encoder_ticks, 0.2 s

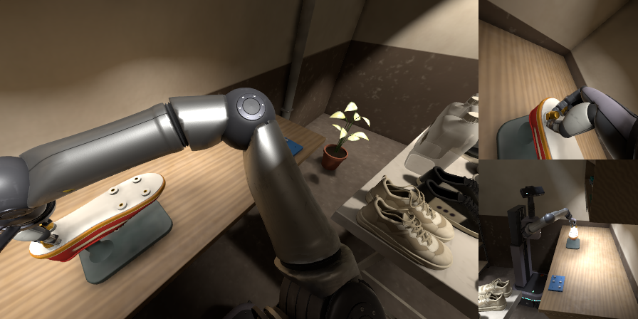R joints 126 13 79 99 97 56 -131, 434 164 170, -1 0 -100, 75 66 -1, 4, tips 9 27 104, 13 50 105, 5 37 59, -8 34 52. Torso joints 654. Base. Head -36 44. Camera 116 -49 511, 58 -42 -70, -59 -81 0
3481,2191,2942,3173,3157,2686,559,4,9,27,104,13,50,105,5,37,59,-8,34,52,654,0,0,2048,1637,2553

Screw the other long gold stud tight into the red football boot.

3565,2107,2892,3157,3138,2783,879,0,17,56,92,18,25,92,5,37,57,-8,34,51,654,0,0,2048,1639,2553
